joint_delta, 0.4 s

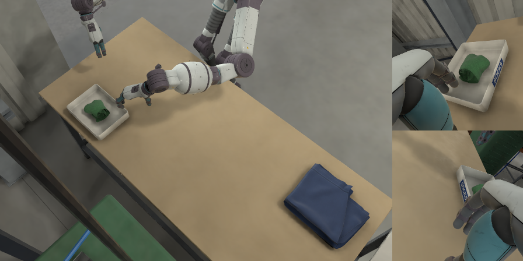R joints 72 43 -38 97 76 -76 -25, 759 -208 135, 0 0 -100, 50 86 0, 50, tips 21 23 153, 30 93 154, 6 94 154. L joints 78 31 -31 80 66 -77 -21, 878 200 165, 1 -9 -100, -70 71 -6, 104, tips 21 4 153, 30 -120 155, 6 -121 155. Torso joints 452. Base. Camera 1382 1109 1677, -34 -34 -88, -68 73 -2

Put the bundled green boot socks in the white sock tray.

R497506503512499499511504t500498500i500502500m500502500 L490509503526500496514502t500501500i500499500m500500500 B500500500
